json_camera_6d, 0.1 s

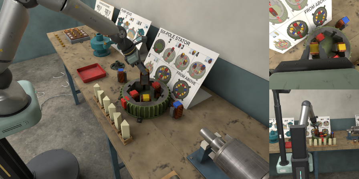R 49 -97 925, 54 65 53, 2 62 -79, 30. Camera 656, -3 -79 -62
{"arm": {"position": [0.049, -0.097, 0.925], "rotation": [0.839, -0.439, -0.320, 0.023, 0.618, -0.786], "gripper": 0.030}}

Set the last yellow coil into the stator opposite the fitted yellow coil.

{"arm": {"position": [0.048, -0.091, 0.931], "rotation": [0.839, -0.440, -0.321, 0.023, 0.617, -0.786], "gripper": 0.000}}
